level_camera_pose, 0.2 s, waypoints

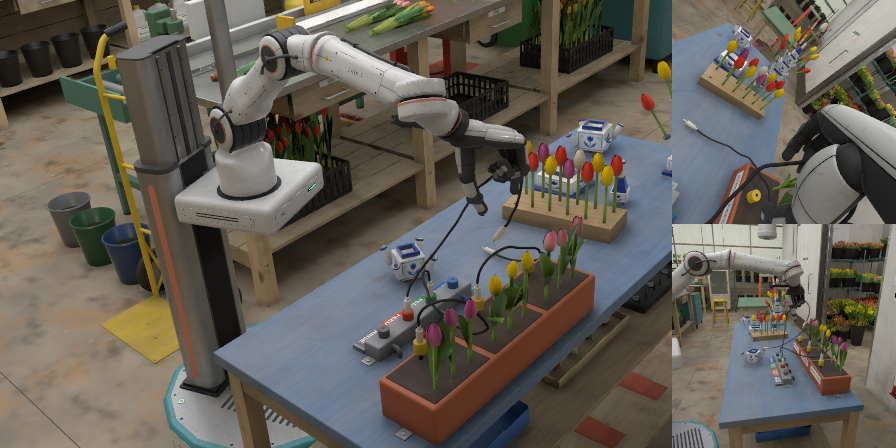R 245 729 1413, 19 98 -9, 81 -10 58, 45, tips 22 21 175, 22 112 177, 10 62 105, -14 57 94, -30 55 85. Base. Camera 997, -5 47 88, 99 11 0
R561682603519598491581490558045t500500500i500500500m500500500r500500500l500500500 B500500500

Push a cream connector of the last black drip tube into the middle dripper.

R561682603519598491581490558044i500499499m499500500
